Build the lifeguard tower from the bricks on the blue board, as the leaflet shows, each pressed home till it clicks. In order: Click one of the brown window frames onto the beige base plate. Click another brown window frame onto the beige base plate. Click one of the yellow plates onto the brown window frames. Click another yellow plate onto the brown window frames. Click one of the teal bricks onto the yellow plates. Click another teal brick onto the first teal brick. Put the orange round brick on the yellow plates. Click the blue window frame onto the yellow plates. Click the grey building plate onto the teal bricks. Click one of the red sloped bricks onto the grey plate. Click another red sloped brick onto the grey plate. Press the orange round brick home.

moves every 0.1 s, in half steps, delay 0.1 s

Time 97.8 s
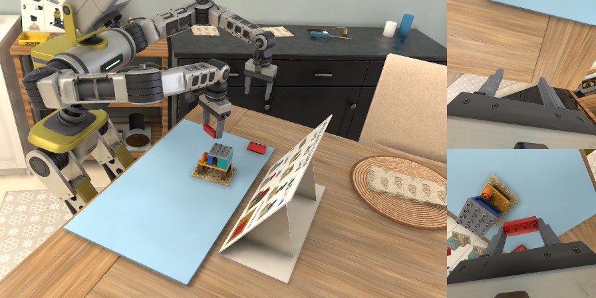C535 R508677528500600500443500582063e463612473 L549677595500600500411500546073e492613638

R515480471500536500500
R514492469500536500500
R514498469498536501500
R516498468500536500500
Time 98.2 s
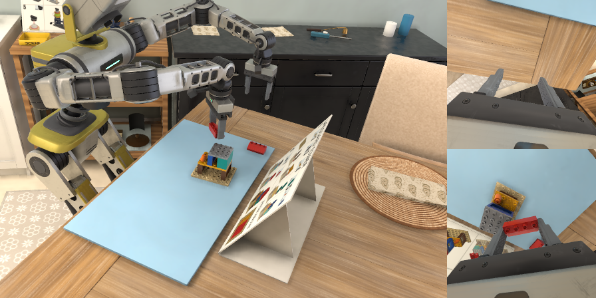C535 R512674520500600500471500596063e461609469 L549677595500600500411500546073e492613638

R516498470500536500500
R516498468500536500500
R514498469500536500500
R516498468500536500500
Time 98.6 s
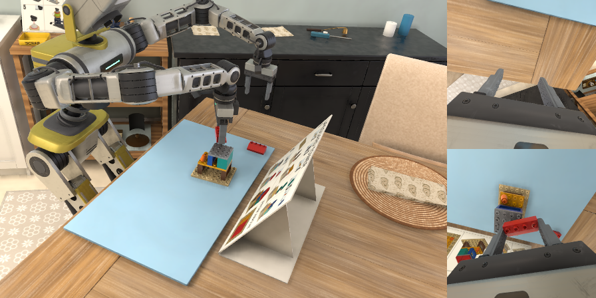C535 R514673514500600500494500600063e461609467 L549677595500600500411500546073e492613638

R516498470500536500500
R515500471500534500500
R512502474500530500500
R510506480500524500500
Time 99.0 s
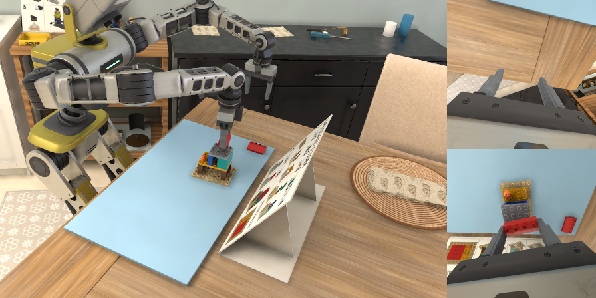C535 R518673507500600500520500598063e460609465 L549677595500600500411500546073e492613638

R506516486500516500500
R503524492500508500500
R501520497500504500500
R500512500
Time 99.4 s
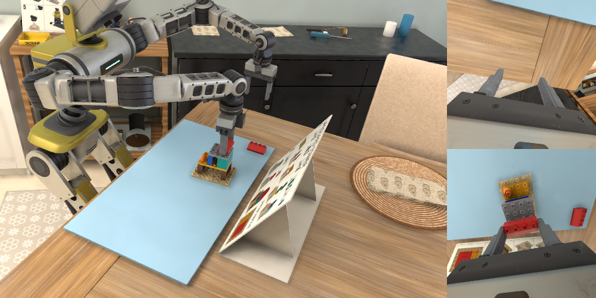C535 R519677505500600501531500595063e460611464 L549677595500600500411500546073e492613638

hold
hold
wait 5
R500504500
R500506500
